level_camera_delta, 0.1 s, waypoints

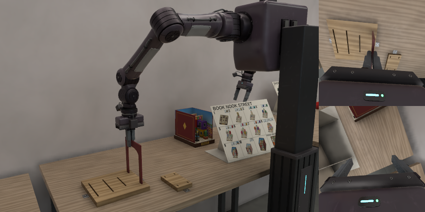R 511 290 1659, -30 95 -6, -21 0 98, 110. L -129 365 1062, 0 100 0, 85 0 53, 4. Base. Camera 532, 0 19 98, 100 2 0

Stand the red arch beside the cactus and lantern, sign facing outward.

R500500500500500500500 L500495500500499500496 B500500500
